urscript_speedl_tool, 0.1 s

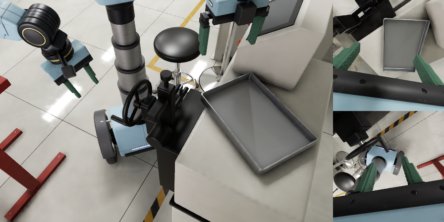R -238 530 478, 19 98 4, -72 17 -68, 52. L 132 372 460, 0 100 0, 96 0 29, 110. Camera 964, -1 81 59, 100 2 0

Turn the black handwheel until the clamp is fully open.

speedl(in_tool([-0.097, -0.014, 0.248, 0.24, 0.08, -0.58]), a=5) # right
rq_move(135) # right
speedl(in_tool([0.000, 0.000, 0.000, 0.00, 0.00, 0.00]), a=5) # left
rq_move(0) # left
